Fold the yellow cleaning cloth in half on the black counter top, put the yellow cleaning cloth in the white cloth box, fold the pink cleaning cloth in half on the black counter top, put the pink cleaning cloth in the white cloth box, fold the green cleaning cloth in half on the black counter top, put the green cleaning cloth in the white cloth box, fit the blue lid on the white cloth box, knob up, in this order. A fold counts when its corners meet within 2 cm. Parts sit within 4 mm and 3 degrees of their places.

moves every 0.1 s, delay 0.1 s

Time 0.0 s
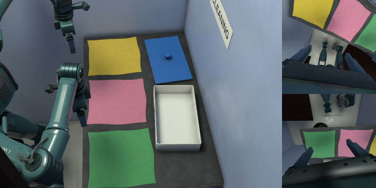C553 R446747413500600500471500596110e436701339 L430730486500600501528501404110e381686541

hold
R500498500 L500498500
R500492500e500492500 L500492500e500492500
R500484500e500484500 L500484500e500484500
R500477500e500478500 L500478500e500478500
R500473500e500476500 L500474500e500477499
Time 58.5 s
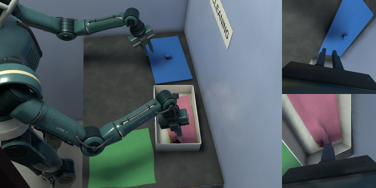C553 R540789415531595491595469502000e458750385 L512773515538592497586466537021e419743520

hold
R500500500500500501510
R501500500499498503509
R501501501498495506521
R501501501497493510500
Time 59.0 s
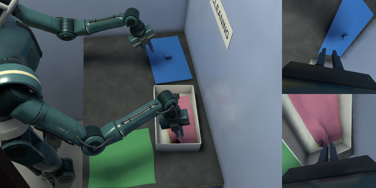C553 R540789415527596491596473505012e460749386 L512773515538592497586466537021e419743520

R502502501497492512522
R502502501498491513500
R501503501498491512514
R501503500498492511500
R501504500498494509503
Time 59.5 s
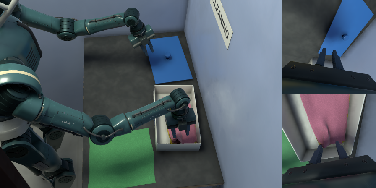C553 R541790415507599489598495521044e468739392 L512773515538592497586466537021e419743520

R501508501499496506500
R501512500500498504500
R500510500
R500504500500499500500
hold
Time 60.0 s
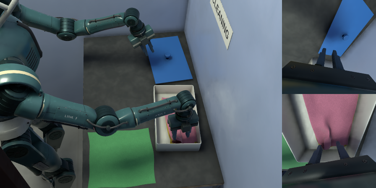C553 R541794415501599488597502525046e470735396 L512773515538592497586466537021e419743520

hold
hold
R500502500
R500512500
R500522500
R501519500
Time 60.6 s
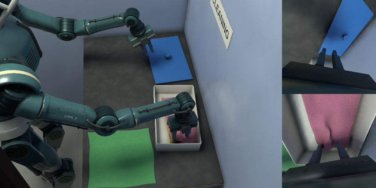C553 R541799415501599488597502526046e470735397 L512773515538592497586466537021e419743520

R501510499
R500505499
R499505499
hold
R500505499
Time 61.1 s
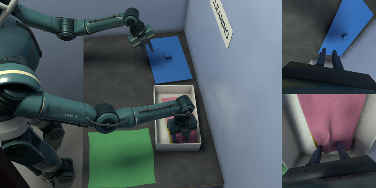C553 R541802415502599488597502526046e470734398 L512773515538592497586466537021e419743520

hold
hold
R499505499
R496505499
R493505498
R489505497
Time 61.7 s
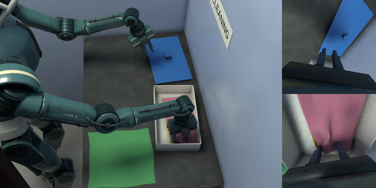C553 R541802415502599488597501526046e470735398 L512773515538592497586466537021e419743520

R487505497
R488505497
R490505498
R493505498
R497505498
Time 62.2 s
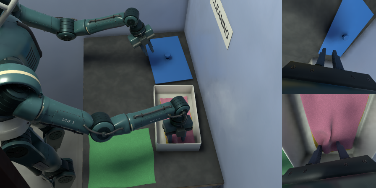C553 R537802414502599488597501526046e466741393 L512773515538592497586466537021e419743520

hold
hold
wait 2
R499506499500500501506
R500506499
R501506500499499501512
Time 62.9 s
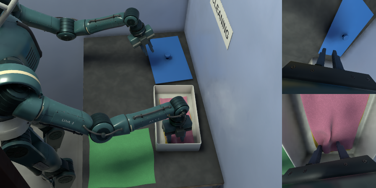C553 R536802414501599489597502526050e466741394 L512773515538592497586466537021e419743520

R501506500
R501506500500499500505
R502506500500499500500
R502506500500499501504
hold
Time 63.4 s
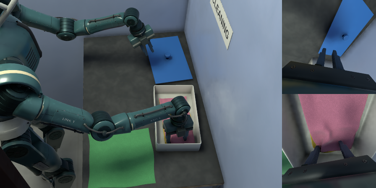C553 R538802414502599488596502527065e467739395 L511773515538592497586465537021e419743520

R500506500
R500506500
hold
hold
hold
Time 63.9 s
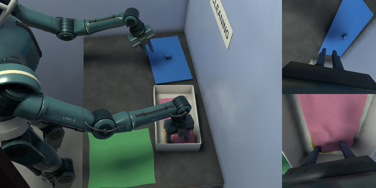C553 R538802415501599488596502528066e468739395 L511773515538592497586465537021e419743520

R499494500
R499482500500499500490
R496469503501499497500
R490462505503500494481
R485462506505500492500
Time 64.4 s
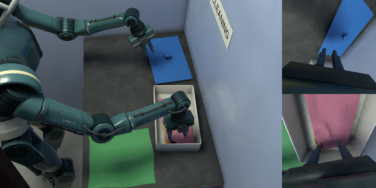C553 R536791416506599490596497528047e465743390 L512773515538592497586466537021e419743520

R484467507506499491487
R485472507505499491500
R487477506504500492500
R492487504
R497496501501500499500
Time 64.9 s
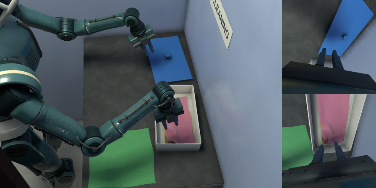C553 R530777418520598498594481528034e459749384 L512773515538592497586466537021e419743520

hold
hold
B500500499
B500501491
B500504477
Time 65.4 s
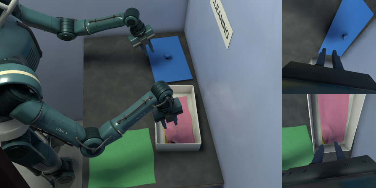C553 R529777418520598499594481528034e458750384 L512773515538592497586466537021e419743520

B499506460
B499508445
B499510435
B499511429
B499510429
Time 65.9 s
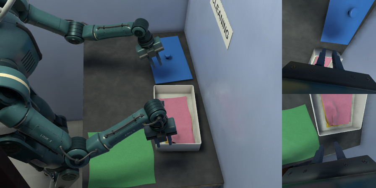C553 R520777391519598495598481508034e443750371 L522773489537592489592466519021e432743513

B499510433
B499509443
B499507455
R500500501 B500504471
B500501487
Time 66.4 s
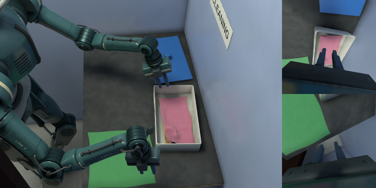C553 R506777368518598492598481490034e428750364 L527773464534592483594466502021e442743504

hold
hold
hold
hold
hold
R496502501501499500500 L491502492500499501500
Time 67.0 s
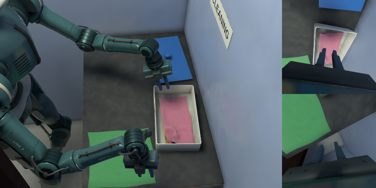C553 R506777367518598491598481489034e426750363 L527773462534592483594466501021e443743503

R491505502501497500500 L480504484500499502506
R486507502501496499500 L471506475500499503500
R485508502502496499500 L467507472500498504506
R484510503502495500500 L463509469501497504500
R483512503502495501500 L462511468501497505500
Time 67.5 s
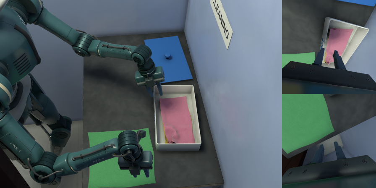C553 R500780367519598495598481494034e419754361 L515776451530594483595470503030e437750498

R482513502502495502500 L462514468500498506500
R483514502502495503500 L462517469500498508503
R484516503502495505500 L463520470500498509500e486507484
R484517503501495506500 L464522470500498509500e487506484
R484518503501495507500 L466523472500498509500
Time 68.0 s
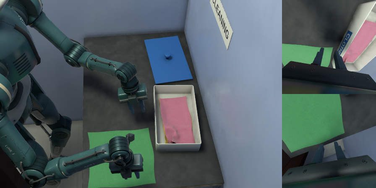C553 R491787369514599500599486503034e413757359 L495784435519597485598482507033e429755488

R486518502501496507500 L468523473500498509500
R488516502502497507500 L472520477500499508500
R489514502501497506500 L476518481500499507500
R491511502501497505500 L481514484500499506500
R493508501501498504500 L485511487500499505500e498499495
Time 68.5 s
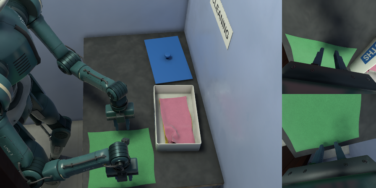C553 R484796370502600502600497510034e411759359 L480795422505599485599497510033e423756480

R496505500 L491507493e501499501
hold
hold
hold
R500502500 L501501500
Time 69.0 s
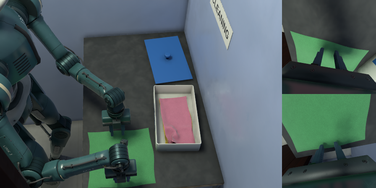C553 R483798370500600503599500511034e410759359 L477798420502599485599500511033e424756480

R498512502 L504509501
R496522504 L507517502
R496520503 L506516502
R499512501 L502510500
R500509500 L501510500
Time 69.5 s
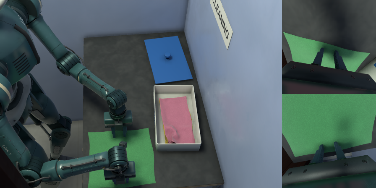C553 R481803371500600502599499511034e408760360 L479801420502599484599499511033e424755480

L501508501
R499508500
L501507501
hold
hold
R500507500501500500490 L501507501500500501490
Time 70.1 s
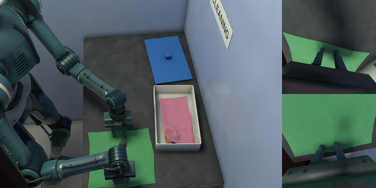C553 R482803371500600502599500511034e409760360 L479801420503599485599499511033e424755480

R500508500501500501500 L501507501500500500500
R500507500500500501490 L499507501500500500490
R500506500500500500490 L498507500500500501490
R500506500501500500490 L499507501501500501490
R500506500501500500492 L500507501501500501492
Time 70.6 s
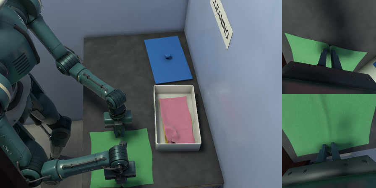C553 R481803371499600502599500511014e409760361 L480801420504599484599498511009e424756480

R500506500501500501493 L499507501500500501495
L499507501500500501500
hold
hold
hold
R501492500501500497500 L501494501501500498500
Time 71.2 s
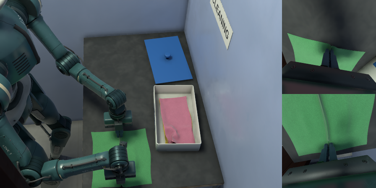C553 R481803371499600502599501511004e409760361 L479801420504599484599498511002e424756480

R503478501501500493500 L504479501501500495500
R507462500501500489495 L508462499501500491500
R510454501501500487500 L511454499501500489500
R517451501501500486500 L517452499501500487500
R523452501501500486500 L524453500502500486500e517488500
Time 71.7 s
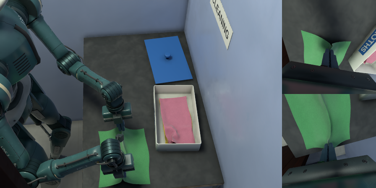C553 R486785371518598504598482510002e408759358 L484783420519597486598482511002e426754480

R529456501502500486500 L530457500502500486500
R533462501502500487500 L534463501502500487500
R538473501501500489500 L538474501501500490500
R541485501500500492500 L540485501500500493500
R538497501 L538497501500501496500
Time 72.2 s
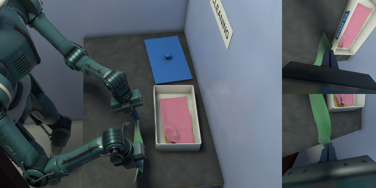C553 R504768372537593507592462510002e419754360 L502766421538592489592463510002e436745479

R530506501 L530506501
R509516500500500502500 L508517500500500503500
R488524500500500506500 L487524499499500507500e495507502
R474528499499500509500 L474528499499500509500e489514504
R471528499499500510500 L471527500499500509500e487515504
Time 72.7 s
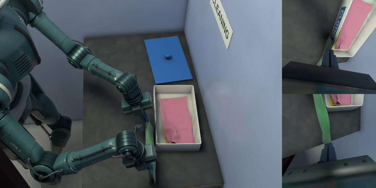C553 R506776372531595506594468510002e421754362 L504775421532594488595469510002e436745479

R470529499499500510500 L469528499499500510500
R470530499499500510500e483507495 L469529499499500510500
R468531499499500511500 L467530499499500511500
R467531499499500512500 L467530500499500511500
R469529499499500511500 L469528500499499511500
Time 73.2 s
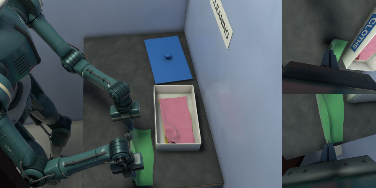C553 R490792372513599504599487511002e411758360 L488790420514598486599487510002e428753480

R472527499499500510500 L472526500499499510500
R476523499499500508500 L476522499499500508500
R481518499499500506522 L480518499499500506522
R489510500500500504500 L489510500
R496504500500500502500 L496503500500500501500
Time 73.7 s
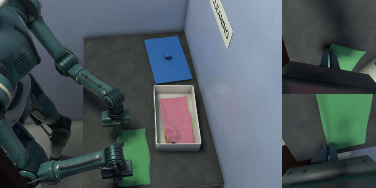C553 R478802371500600503599500511016e405761360 L476801420502599484599500511016e422757480

L500500500
R500499500
R499495500 L500495500
R499490500 L499490500
R499487500 L498487500
